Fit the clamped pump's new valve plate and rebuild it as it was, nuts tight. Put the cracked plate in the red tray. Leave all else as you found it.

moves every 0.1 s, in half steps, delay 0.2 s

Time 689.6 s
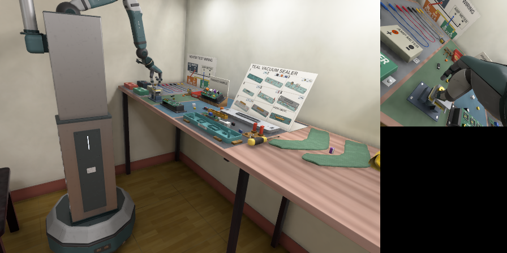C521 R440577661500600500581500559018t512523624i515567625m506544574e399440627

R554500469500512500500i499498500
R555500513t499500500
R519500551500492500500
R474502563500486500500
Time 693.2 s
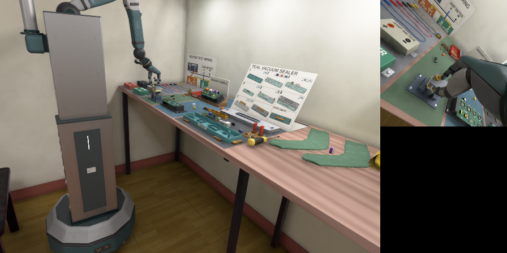C521 R443578654500600500584500554014t516527625i515568626m506544574e402440623

R473498547500488500500
R485498523t515506500
R497500510t512511499
Rt504505499
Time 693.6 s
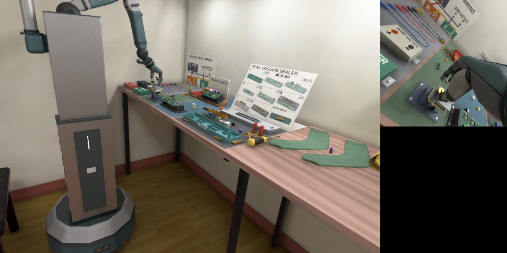C521 R442578662500600500581501559023t507518625i515567625m506544574e399441627

Rt500501500
R500498498t498499500
R485500489t498499500
R462500470
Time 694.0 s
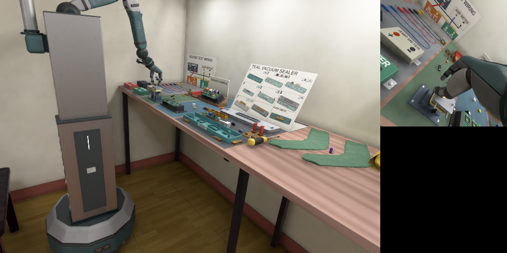C521 R441578664500600500581500559013t518528624i515567625m506544574e399441628

R458500460500502500500
R484500465500504500500
R507500474500506500500
R515502477500506500500i499500500
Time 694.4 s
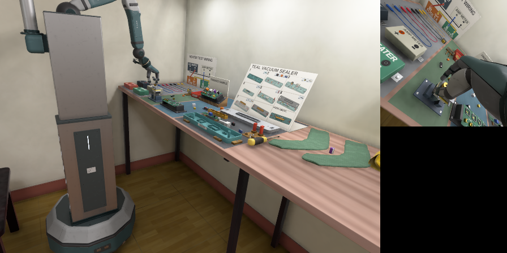C521 R435578658500600500581500558014t516527624i515567625m506544574e399439626

R524500471500508500500
R534500470500508500500i498500500
R536500470500508502500i496499499
R523502477
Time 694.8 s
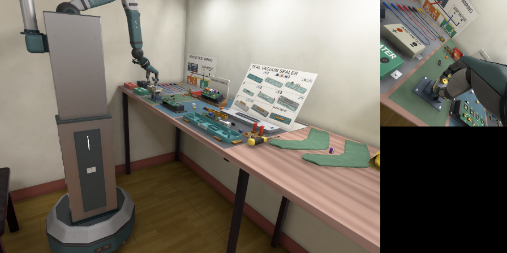C521 R436578656500600500583500556014t516527624i519568626m506544574e400439625

R506500496
hold
hold
R502484498t499496500i500503500
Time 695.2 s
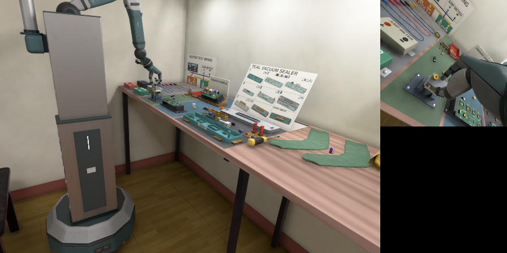C521 R441578652499600500585500553014t516527624i515567625m506544574e402439623

R502468500
R504464502500500498500
R512470503502500494500t500499500
R536480508507502490500
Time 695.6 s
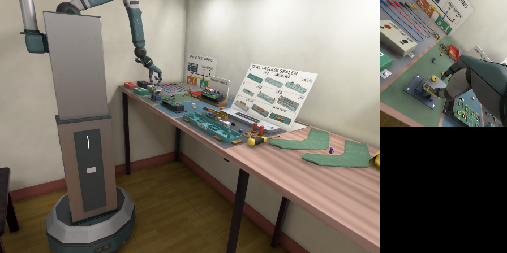C521 R441575653500600500585500553017t515524624i515569625m506544574e400437622

R561490516509504484500
R581498519511504479500
R593500519513506475500
R595502518515506475500
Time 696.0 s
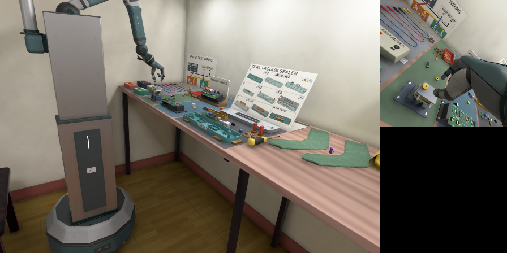C521 R448570655506600504585493552019t515523624i515570625m506544574e400436621

R591508515513506479500
R571524512507504490500
R550544509498504504500
R528562504491502516500
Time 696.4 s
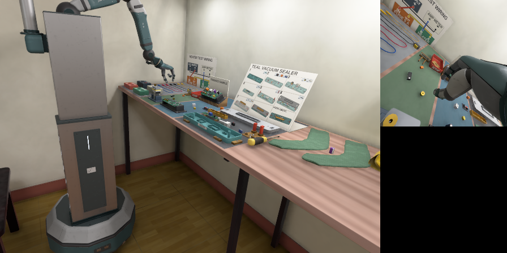C521 R468571659523597513584474547019t515523624i515570625m506544574e406445620

R512570501487500525500
R506570500484500527500
R504566502487500525500
R502556502491500518500
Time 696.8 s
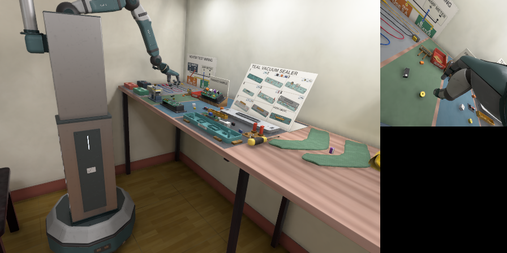C521 R475583660513599507587485547019t515523624i515570625m506544574e410456621

R500540500495500510500
R500520498
hold
R500500500
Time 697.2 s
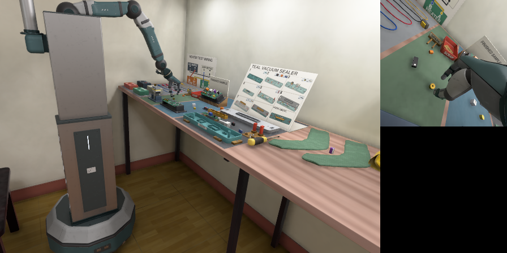C521 R475595660500600500588501547019t515523624i515570625m506544574e412466622

hold
hold
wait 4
R496514506t500505500i500496500
R493528510500498500500
